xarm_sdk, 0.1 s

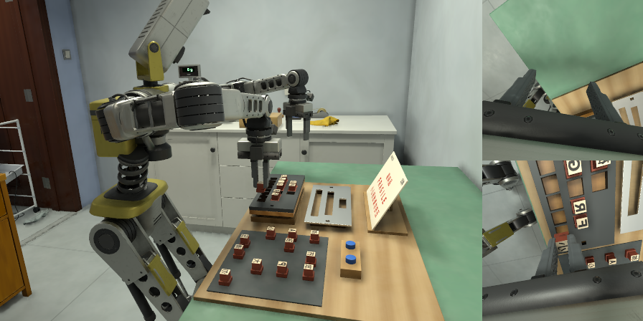R 372 -96 112, 0 0 -100, 100 -9 0, 16. L 455 323 153, 0 0 -100, 70 -71 0, 80. Base. Camera 505 -1027 448, -19 94 -28, 98 18 -5
right.set_servo_cartesian([371.5, -96.3, 112.0, 179.9, 0.1, 85.1])
right.set_gripper_position(125)
left.set_servo_cartesian([455.4, 323.4, 153.0, -179.9, -0.1, 44.7])
left.set_gripper_position(618)
base.move(0.0, 0.0, 0.0)

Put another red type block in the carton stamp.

right.set_servo_cartesian([371.5, -96.3, 104.0, 179.9, 0.1, 85.1])
right.set_gripper_position(50)
